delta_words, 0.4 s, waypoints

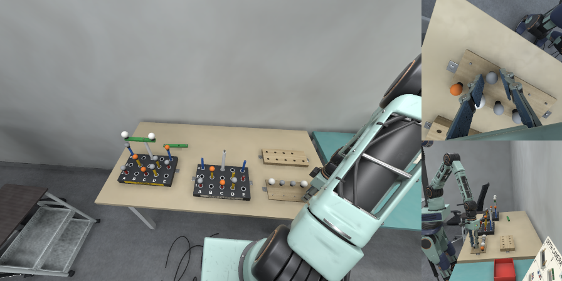R 454 722 317, 0 100 0, -76 0 -65, 38. Base. Camera 758, 0 74 67, 100 0 0

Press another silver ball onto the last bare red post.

R tipright 1 close 38 B500500499
